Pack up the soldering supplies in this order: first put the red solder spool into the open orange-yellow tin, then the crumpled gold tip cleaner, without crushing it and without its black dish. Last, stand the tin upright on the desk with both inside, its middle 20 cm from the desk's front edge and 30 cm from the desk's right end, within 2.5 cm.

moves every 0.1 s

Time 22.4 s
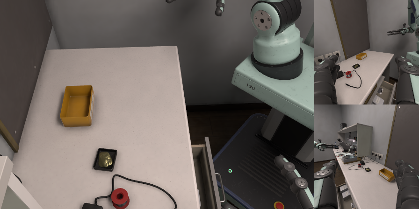C551 R529636469446507416416501554152t500408677i515590678m485590678e560549494 L552649314435507576576504565153t500592677i515409678m485409678e651584298

hold
R497503495501499498500t500504500i500497500m500497500
R493509486503496496500t500507500i500493500m500493500
R488515475506493493500t500509500i500490500m500490500
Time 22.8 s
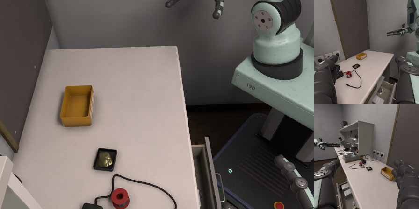C551 R527639465450511414414503550148t500414677i515584679m485584679e560548493 L552649314435507576576504565153t500592677i515409678m485409678e651584298

R484520467509492490500t500510500i500490500m500490500
R482523462510491488500t500509500i500490500m500490500
R481525458511491487500t500507499i500490499m500490499
R479526457512491487500t500506499i500490499m500490499
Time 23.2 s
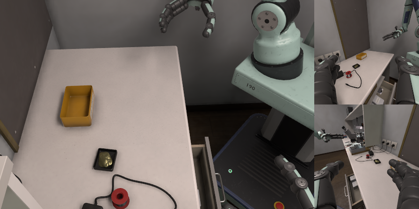C551 R520649448466530411409512539123t500425677i515570678m485570678e562545486 L552649314435507576576504565153t500592677i515409678m485409678e651584298

R479525456512491488500t500506500i500490500m500490500
R479525456512492488500t500507500i500490500m500490500
R479524455513493489500t500508500i500489500m500489500
R479523455513495490500t500508500i500489500m500489500
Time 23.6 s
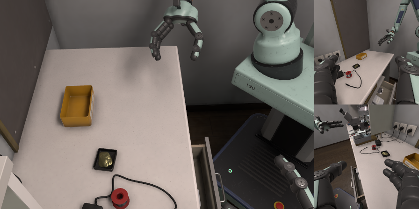C551 R511660430484549414407522530101t500434677i515558678m485558678e559545483 L552649314435507576576504565153t500592677i515409678m485409678e651584298

R479522454513496491500t500509500i500489500m500489500
R479522453513498492500t500509500i500489500m500489500
R479521452513499494500t500509500i500495500m500495500
R480520452512500495500t500509500i500495500m500495500
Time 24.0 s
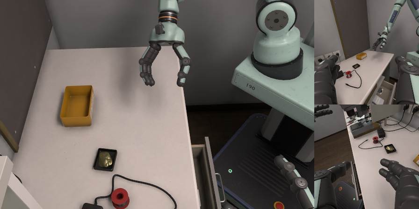C551 R503670410494565424409527530080t500445677i515547678m485547678e551548480 L552649314435507576576504565153t500592677i515409678m485409678e651584298

R481519451512501496500t500508500i500496500m500496500
R481518452512503498500t500504500
R482516453511504500500t500505500
R484513457509504501500t500501500
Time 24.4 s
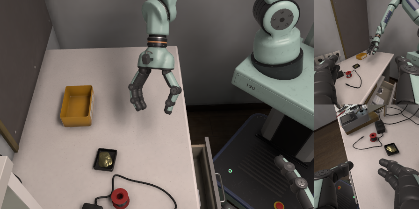C551 R495678391494576435411525538069t500452677i515544678m485544678e539553474 L552649314435507576576504565153t500592677i515409678m485409678e651584298

R486511463507504502500t500505500i500496500m500496500e480510483
R488509469506504503500t500502500i500499500m500499500e484509483
R489508471505505503500t500503500i500498500m500498500
R490507471505505504500t500501500i500502500m500502500
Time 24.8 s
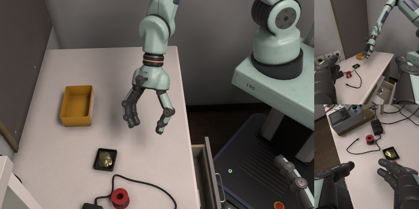C551 R490682377488581442413519545065t500455677i515542678m485542678e531557465 L552649314435507576576504565153t500592677i515409678m485409678e651584298

R490507471505504505500
R490506471504504505500
R490507470504505505500
R489509465504507507500
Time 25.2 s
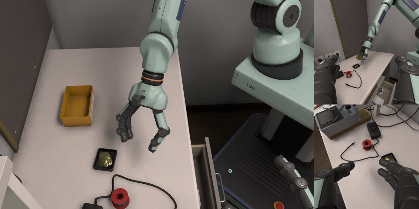C551 R485685365479583449415510551066t500455677i515544678m485544678e529558451 L552649314435507576576504565153t500592677i515409678m485409678e651584298

R487510460505507509500e497509455
R487511458505508509500e498511451
R486511457505508510500e501513448
R488509460504507510500e502514453
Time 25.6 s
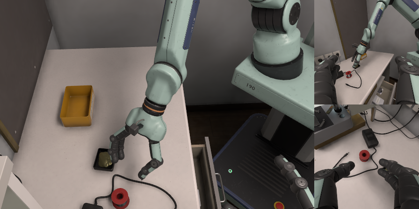C551 R479690347463582457420495560066t500455677i515544678m485544678e529563430 L552649314435507576576504565153t500592677i515409678m485409678e651584298

R490508467503506509500e503514460
R492506475502505507500e503512470
R494505482501504505500
R496503489501503503500
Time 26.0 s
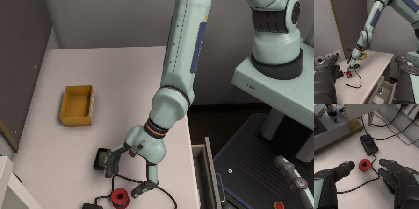C551 R476692338453580463425487565066t500455677i515544678m485544678e530568417 L552649314435507576576504565153t500592677i515409678m485409678e651584298

hold
R500499500500500501500
R500500501
hold
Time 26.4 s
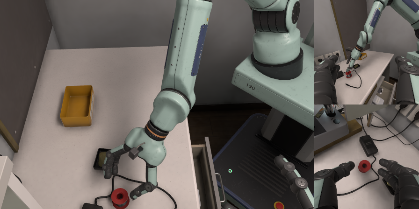C551 R475692337452580463426486566066t500455677i515544678m485544678e530568415 L552649314435507576576504565153t500592677i515409678m485409678e651584298

hold
R498508498
R496517497
R495522495
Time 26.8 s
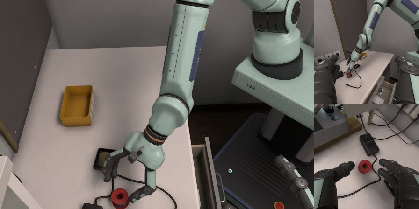C551 R474697336452580463426486566066t500455677i515544678m485544678e528571414 L552649314435507576576504565153t500592677i515409678m485409678e651584298

R494521495
R495519496
R495518497
R496515497
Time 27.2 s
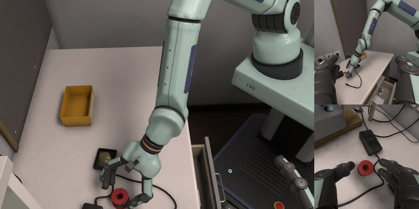C551 R472705335452580463426486566066t500455677i515544678m485544678e524578410 L552649314435507576576504565153t500592677i515409678m485409678e651584298

R497511497
R498506499
hold
R500500500
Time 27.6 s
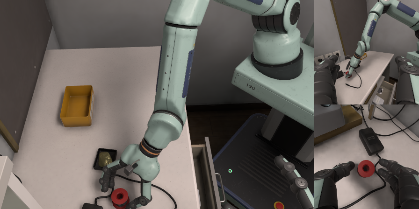C551 R471708334452580463426486566066t500455677i515544678m485544678e522581409 L552649314435507576576504565153t500592677i515409678m485409678e651584298

Rt500502500i500498500m500498500
Rt500505500i500495500m500495500
R500500500500500499500t500508500i500491500m500491500
Rt500510500i500489500m500489500
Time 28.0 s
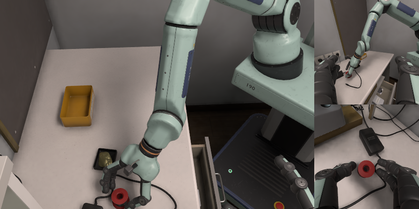C551 R471708334453580463426486566054t500461677i515538678m485538678e522580409 L552649314435507576576504565153t500592677i515409678m485409678e651584298

Rt500511500i500489500m500489500
Rt500503500i500498500m500498500
Rt500505498i500497499m500496499
Rt500510497i500495498m500492498
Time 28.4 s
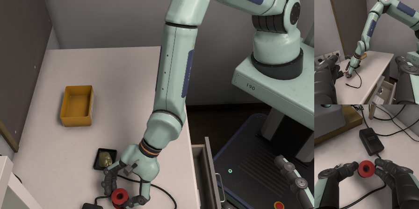C551 R471708334453580463426486566042t500467676i515531678m485533678e523580409 L552649314435507576576504565153t500592677i515409678m485409678e651584298

Rt500512496i500493498m500490497
Rt500512497i500493498m500488497
Ri500495499m500486497
hold
Ri500498500m500485497
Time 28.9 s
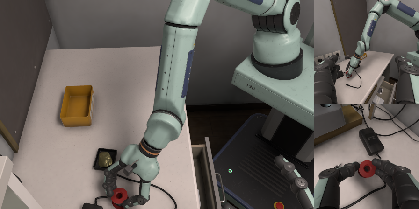C551 R471708334453580463426486566036t500470676i515522675m485534678e523580409 L552649314435507576576504565153t500592677i515409678m485409678e651584298

hold
R500493501
R500482501t500507499i500502501m500487497
R498470504t500505499i500503501m500488497
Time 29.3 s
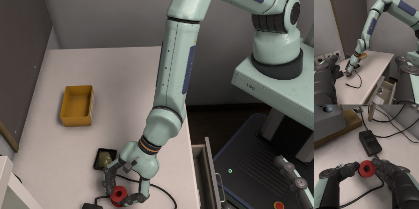C551 R471703334453580463426486566037t500469676i515523676m485534679e524578410 L552649314435507576576504565153t500592677i515409678m485409678e651584298

R496461509500502500500t500504499i500504501m500489497
R489461520500505500500t500506499i500502501e517472517
R483470532500507500500t500508498i500499500m500489497
R478483542500509500500t500510497m500488497
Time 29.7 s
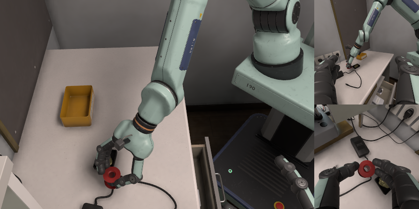C551 R466689345450580466431487571038t500468677i515524677m485533678e530567417 L552649314435507576576504565153t500592677i515409678m485409678e651584298

R476492546500510500500t500511497i500497499m500487497
R476497546501510500500t500512497i500497499m500486497
R475498547501510500500
R475498547500510500500m500485497
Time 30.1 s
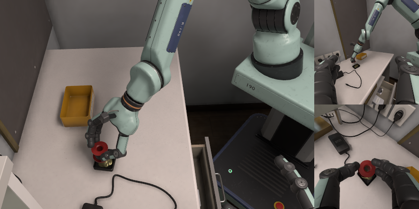C551 R455687364446580474442486580035t500470676i515522676m485534679e529564426 L552649314435507576576504565153t500592677i515409678m485409678e651584298

R476498547500511499500t500510497m500486497
R475498546500511499500t500509498m500487497
R475498545501510500500t500508498i500501500
R475498546501510500500
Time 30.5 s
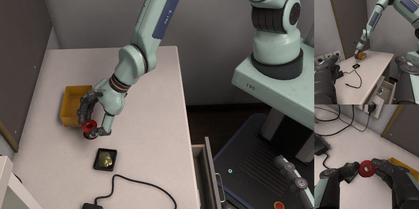C551 R445687384443580483455487588036t500470676i515522676m485534679e528563432 L552649314435507576576504565153t500592677i515409678m485409678e651584298

R476497547501510500500t500508498
R476497546500511500500t500507498m500486497
R475498546500511500500e494501515
R476498545500510500500e493503514
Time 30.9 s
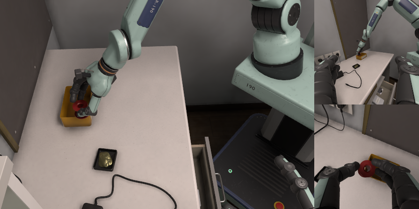C551 R434686404442581492469487594036t500469676i515522676m485534679e526563438 L552649314435507576576504565153t500592677i515409678m485409678e651584298

R478499542501509500500
R481501536501508500500
R484504530500506500500
R488507522500505500500
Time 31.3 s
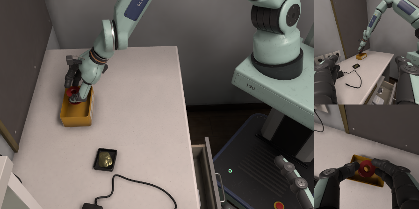C551 R427687419441581498478487597036t500469676i515522676m485534679e523564441 L552649314435507576576504565153t500592677i515409678m485409678e651584298

R493509513
R497508505
hold
hold
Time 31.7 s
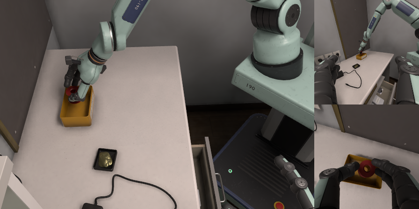C551 R425690421441581499480486597036t500469676i515522676m485534679e521567441 L552649314435507576576504565153t500592677i515409678m485409678e651584298

hold
hold
R500510500500501500500
R500519500
R500524499
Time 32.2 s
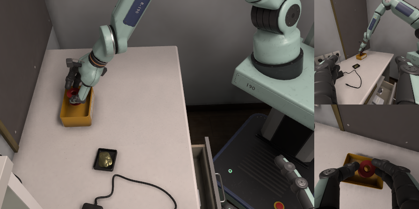C551 R426694421441581500481486597036t500469676i515522676m485534679e519569440 L552649314435507576576504565153t500592677i515409678m485409678e651584298

R500523499
R500519500
R500515500
R500510500
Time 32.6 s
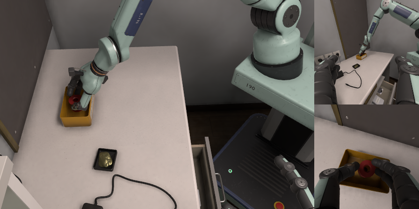C551 R425702421441581500481486597036t500469676i515522676m485534679e514574441 L552649314435507576576504565153t500592677i515409678m485409678e651584298

R500509500
R500508500
R500507499t500506498m500490497
R500503500t500502499m500496499
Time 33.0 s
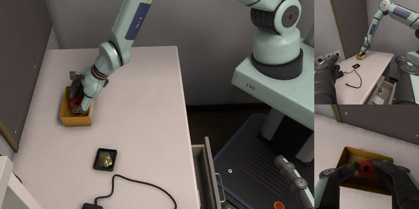C551 R425706421441581500481486597037t500469676i515522676m485534679e512577442 L552649314435507576576504565153t500592677i515409678m485409678e651584298

Rt500499500m500501500
Ri500501500
Ri500502500m500501500
Rt500499500i500502500m500501500
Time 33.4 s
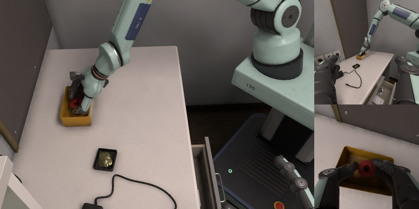C551 R425706421441581500481486597040t500467677i515523676m485536679e512577442 L552649314435507576576504565153t500592677i515409678m485409678e651584298

Rt500497500i500504500m500503500
Rt500493500i500510501m500506500
Rt500493500i500512502
Ri500511502m500502500
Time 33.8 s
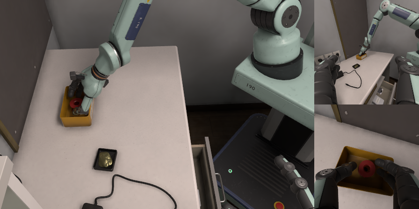C551 R425706421441581500481486597054t500461677i515534677m485541679e512577442 L552649314435507576576504565153t500592677i515409678m485409678e651584298

Rm500499499
hold
hold
Ri500501500
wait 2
R501499500503500500500t500498500i500502500m500501500
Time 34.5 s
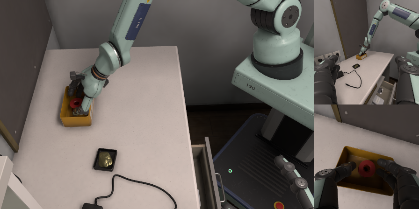C551 R425706421441581500481486597057t500460677i515539678m485539678e512577442 L552649314435507576576504565153t500592677i515409678m485409678e651584298

R500497500507500500500
R500495499510500500500t500499500m500501500
R500494499511500500500
R500495500511501499500
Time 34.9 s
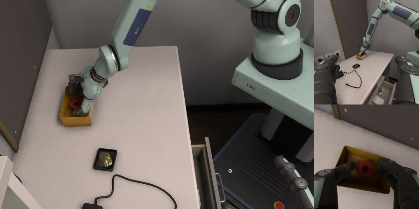C551 R425705421441580509480475595059t500458677i515540678m485540678e515576432 L552649314435507576576504565153t500592677i515409678m485409678e651584298

R500496502511501499500
R499496503511501498500
R499497504511501498500
R500498503511501498500
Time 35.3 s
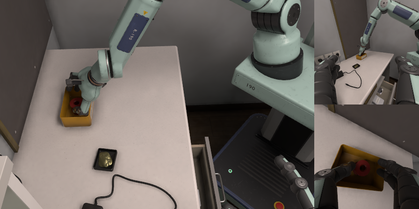C551 R425703422443579522481461590060t500458677i515540678m485540678e516578425 L552649314435507576576504565153t500592677i515409678m485409678e651584298

R500498504510501498500
R499498510507501498500
R499499516504500499500
R499500517502500500500
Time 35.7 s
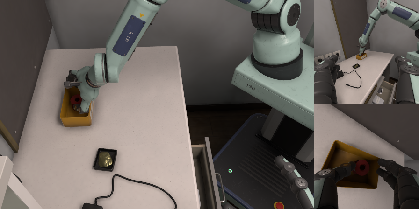C551 R425702426446578531480452585060t500458677i515540678m485540678e515579425 L552649314435507576576504565153t500592677i515409678m485409678e651584298

R500500514502500500500
R500500509
hold
hold
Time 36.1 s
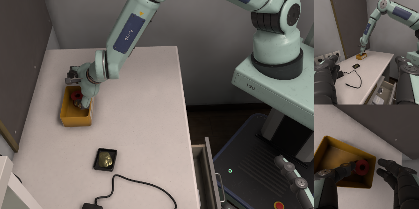C551 R425702430446577533480450585060t500458677i515540678m485540678e515579426 L552649314435507576576504565153t500592677i515409678m485409678e651584298

hold
R500493499497499503500
R501485497494498505500t500498500i500502500m500502500
R505480492491498507500t500495500i500506500m500506500e517481497
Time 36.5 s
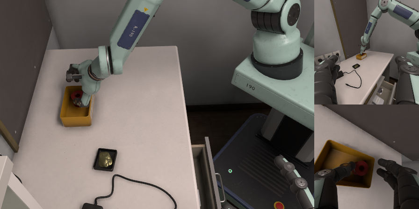C551 R425698429441576527481454587062t500457677i515541678m485541678e517576426 L552649314435507576576504565153t500592677i515409678m485409678e651584298

R509481488491499508500t500492500i500509500m500509500e517481499
R515487479491500508500t500490500i500510500m500511500e511484506
R522494469493501509500t500490500i500510500m500510500e508490502
R528499461494502509500
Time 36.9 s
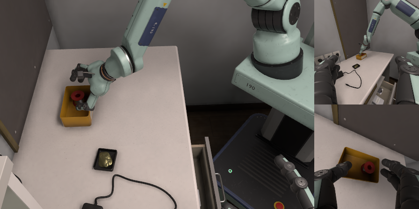C551 R432694419432571519486463592085t500446677i515553678m485553678e523570427 L552649314435507576576504565153t500592677i515409678m485409678e651584298

R531501457494503509500
R531501457494503510500
R530502458494503510500
R530503458494503509500
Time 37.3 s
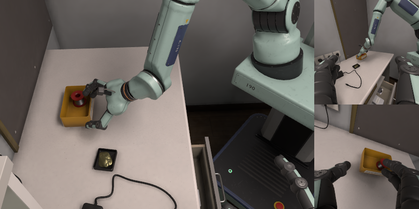C551 R445694401424563516495470595089t500444677i515555678m485555678e527570417 L552649314435507576576504565153t500592677i515409678m485409678e651584298

R531505458494503509500
R530506458494503509500
R530507458494503509500e516516461
R529508460494503509500e518518461
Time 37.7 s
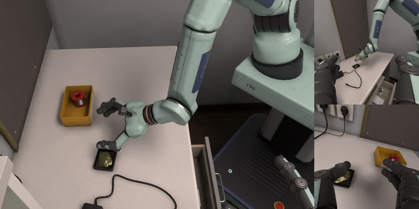C551 R457696383417554514502478598089t500444677i515555678m485555678e534575401 L552649314435507576576504565153t500592677i515409678m485409678e651584298

R527509464495502509500e520519462
R523508468496502507500
R519507473496502506500
R515506479497502505500
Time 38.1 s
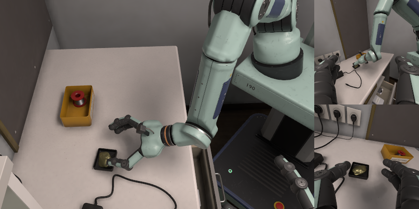C551 R466699370412546513507485599089t500444677i515555678m485555678e542583387 L552649314435507576576504565153t500592677i515409678m485409678e651584298

R511505484498501504500
R507503490
hold
R500500500499500500500
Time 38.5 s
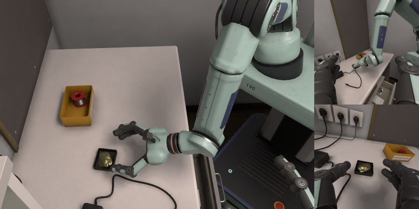C551 R469700367411544513508486599089t500444677i515555678m485555678e545586382 L552649314435507576576504565153t500592677i515409678m485409678e651584298

hold
R500500500
R500501500
R496509500
R491517501501500500500
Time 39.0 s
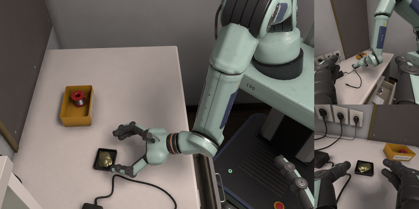C551 R468702367411544513508487599089t500444677i515555678m485555678e545587382 L552649314435507576576504565153t500592677i515409678m485409678e651584298

R489520501
R491518501
R493516501
R493514501e491512499
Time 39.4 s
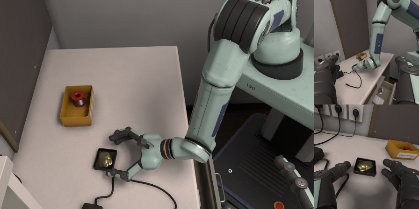C551 R464710367411543514508486599089t500444677i515555678m485555678e542595379 L552649314435507576576504565153t500592677i515409678m485409678e651584298

R493512501
R495511502
R497507501
hold
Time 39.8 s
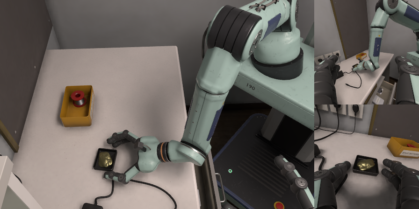C551 R462714368411543514508486599089t500444677i515555678m485555678e539599379 L552649314435507576576504565153t500592677i515409678m485409678e651584298

hold
Rt500502500i500498500m500498500
Rt500505500i500495500m500495500
Rt500509500i500491500m500491500
Rt500510500i500490500m500489500
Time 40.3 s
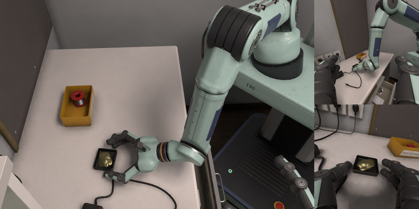C551 R462714368411544513508486599079t500449677i515550678m485550678e539599379 L552649314435507576576504565153t500592677i515409678m485409678e651584298

Rt500511500i500489500m500489500
Rt500502500i500499500m500499500
Rt500506499i500497500m500495500
Rt500512498i500494499m500490499
